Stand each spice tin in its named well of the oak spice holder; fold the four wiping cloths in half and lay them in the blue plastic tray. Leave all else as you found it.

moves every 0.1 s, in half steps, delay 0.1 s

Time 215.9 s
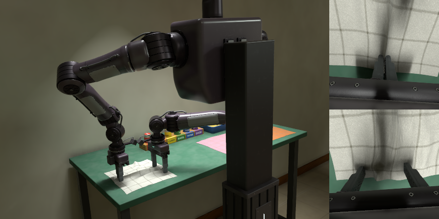C513 R486646573500600500443500582079e575582559 L444646551500600500557500418002e422526500

R503504499
hold
R503504499500500500506
hold
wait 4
R503504499500500500507
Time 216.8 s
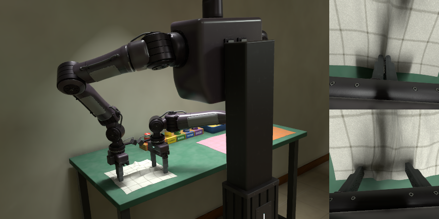C513 R486646573500600500443500582085e575582559 L444646551500600500557500418002e422526500

hold
R504504501500500500506
hold
R506504499500500500507
hold
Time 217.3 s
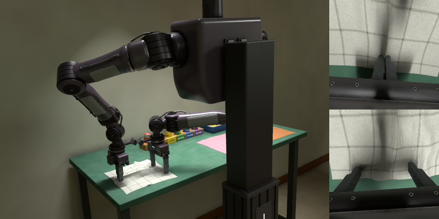C513 R486646573500600500443500582103e575582559 L444646551500600500557500418002e422526500

R506504499500500500506
hold
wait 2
R504500498
R503494499
R502488501
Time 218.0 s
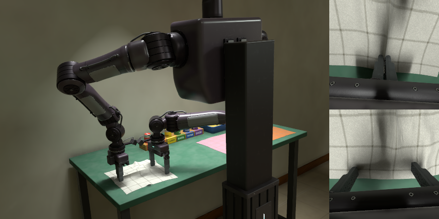C513 R486646573500600500443500582110e575582559 L444646551500600500557500418002e422526500

R499484504500500500477
R497488508
R495494511501500503460
R494498513502500501460
R494498513500500500464
